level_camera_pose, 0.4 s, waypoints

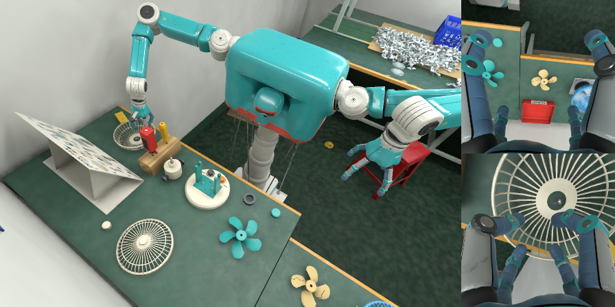R -351 814 798, -9 99 -5, -61 -2 79, 44, tips 0 -29 123, 29 0 123, 0 29 123, -29 0 123. L 429 533 385, 0 100 1, 95 0 30, 124, tips 0 69 123, 69 0 124, 0 -69 124, -69 0 124. Base. Camera 901, 6 78 63, 100 -8 0
R412703449491599495439498579044t500500500i500500500m500500500r500500500 L607633346500600501595500530124t500500500i500500500m500500500r500500500 B500500500

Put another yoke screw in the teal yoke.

R421702460481598489410487541044 L607633346500600501595500530125t500499500
